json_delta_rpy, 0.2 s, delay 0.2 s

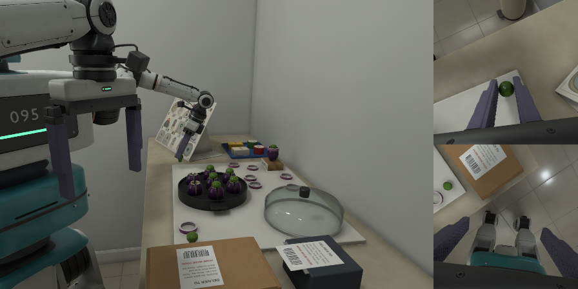R 302 41 257, 0 0 -100, 0 -100 0, 128. L -24 654 71, -38 -18 -91, -43 90 0, 27. Base. Camera 707 -259 455, -49 82 -28, 85 52 2

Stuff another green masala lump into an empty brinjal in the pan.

{"left": {"position": {"x": 42.3, "y": -36.5, "z": 10.6}, "rotation": {"roll": 0.3, "pitch": -0.1, "yaw": 3.4}, "grip": 0.20}}
